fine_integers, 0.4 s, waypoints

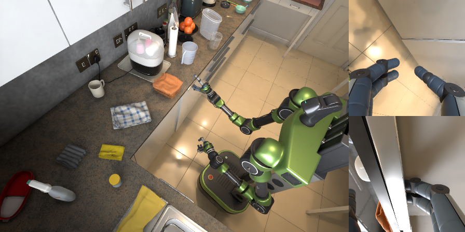R 738 -129 864, 93 36 5, 4 1 -100, 68, tips 0 -93 135, 12 -8 133, -12 -7 134. L 389 130 651, 62 -25 -74, 61 -44 66, 25, tips 0 22 146, 12 -21 147, -12 -21 146. Base. Camera 234 749 1903, 31 -44 -84, -73 -68 9
73808,-12938,86424,-13225,9055,-9529,6838,0,-9328,13518,1152,-829,13306,-1152,-730,13356,38937,13049,65079,21917,12133,6064,2539,0,2158,14555,1152,-2083,14689,-1152,-2098,14650,0,0,0

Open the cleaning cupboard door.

72430,-13270,86424,-13282,8979,-9434,6610,0,-9333,13514,1152,-879,13317,-1152,-1254,12814,38917,13042,65089,21914,12129,6074,2544,0,2101,14537,1151,-2148,14693,-1151,-2150,14662,7,3,-3
